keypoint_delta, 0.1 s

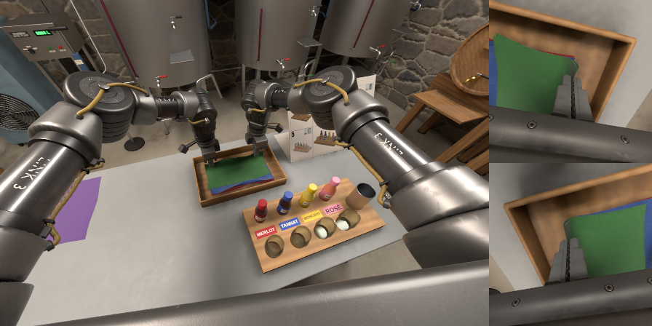R 50 578 531, 0 100 0, 30 0 -95, 2. L -139 578 472, 0 100 0, -30 0 95, 2. Base. Camera 618, 0 77 63, 100 0 0

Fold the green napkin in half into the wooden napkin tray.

R499501500502500496500500505 L501501500502501496499501505 B500500500
